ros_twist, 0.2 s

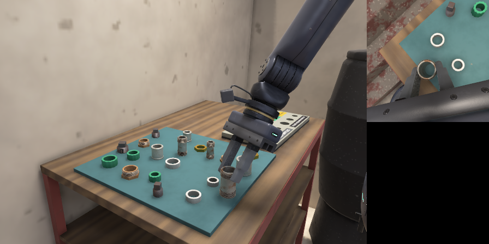R 407 179 894, 21 45 -87, 90 -43 -1, 31. Base. Camera 204 628 1168, 55 -77 -32, -81 -59 0

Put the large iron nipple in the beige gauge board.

twist: {linear: {x: 0.015, y: -0.104, z: 0.121}, angular: {x: 0.00, y: 0.00, z: -0.25}}
gripper: {position: 0.001}
cmd_vel: {linear: {x: 0.000, y: 0.000}, angular: {z: 0.00}}
